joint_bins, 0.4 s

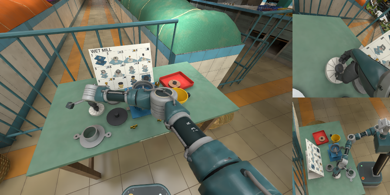R joints 75 -10 -92 63 49 -57 50, 563 290 30, 0 1 -100, 83 56 1, 39, tips 15 21 124, 23 75 125, 6 75 125, -10 40 67, -21 39 60. Torso joints 610. Base. Head -3 47. Camera 133 -5 570, 67 -4 -74, -6 -100 0

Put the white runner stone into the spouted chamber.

128 128 128 128 128 128 128 42 128 140 128 128 117 128 128 116 127 128 128 127 128 128 128 128 128 128 128 128 128
